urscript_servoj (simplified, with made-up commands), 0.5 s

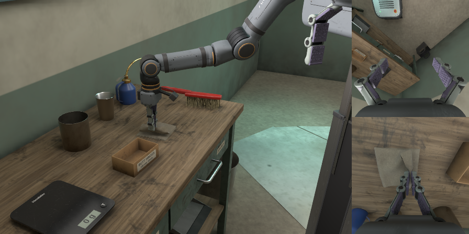R joints 18 19 65 18 -84 31, 499 -369 44, 0 0 -100, 63 78 -1, 4. L joints -3 132 120 126 -68 24, 402 337 455, 0 0 -100, 0 100 0, 106. Torso joints 873. Camera 742 658 599, -28 -85 -44, -95 31 0
right: servoj([0.3096, 0.3344, 1.1286, 0.3157, -1.4611, 0.5389])
right: rq_move(246)
left: servoj([-0.0562, 2.2997, 2.0958, 2.2053, -1.1788, 0.4148])
left: rq_move(0)
set_torso([0.873])

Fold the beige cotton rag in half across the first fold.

right: servoj([0.3102, 0.3361, 1.1269, 0.3209, -1.4604, 0.5370])
right: rq_move(214)
